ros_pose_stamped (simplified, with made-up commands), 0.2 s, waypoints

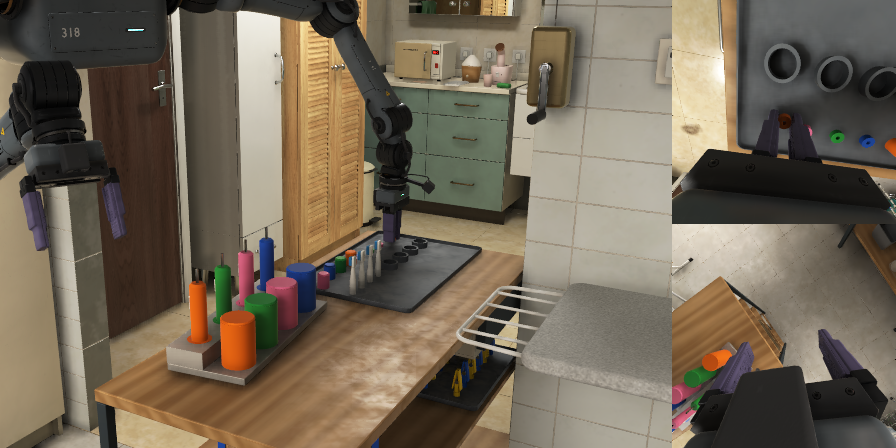R 507 -303 294, 44 -10 -89, -15 -99 3, 94. L 257 642 25, 0 0 -100, 27 -96 0, 18. Camera 1459 -793 619, -67 69 -29, 72 70 1
right_pose: {position: {x: 0.5072, y: -0.3026, z: 0.2942}, orientation: {x: 0.970, y: -0.072, z: 0.228, w: 0.033}}
right_gripper: {position: 0.0940}
left_pose: {position: {x: 0.2565, y: 0.6420, z: 0.0251}, orientation: {x: 0.990, y: 0.138, z: -0.001, w: 0.001}}
left_gripper: {position: 0.0183}

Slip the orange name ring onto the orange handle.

right_pose: {position: {x: 0.5070, y: -0.3019, z: 0.2941}, orientation: {x: 0.970, y: -0.072, z: 0.228, w: 0.033}}
left_pose: {position: {x: 0.2623, y: 0.6205, z: 0.0571}, orientation: {x: 0.990, y: 0.142, z: 0.000, w: 0.001}}
left_gripper: {position: 0.0161}
